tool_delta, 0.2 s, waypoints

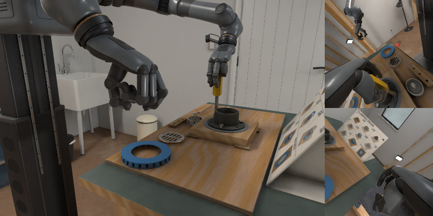R -48 115 389, 0 100 0, 96 0 -27, 9, tips 17 29 107, 25 64 109, 6 44 75, -13 40 67. L 192 128 805, 0 100 1, 48 -1 87, 33, tips 17 -22 123, 26 -71 124, 6 -73 125, -13 -41 62. Base. Camera 319, 0 27 96, 100 0 0

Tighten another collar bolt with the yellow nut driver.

R500500500500500500501t500500500i500500500m500500500r500500500 L499497499501500452499t500501500i500500500m500501500r500501504 B500500500
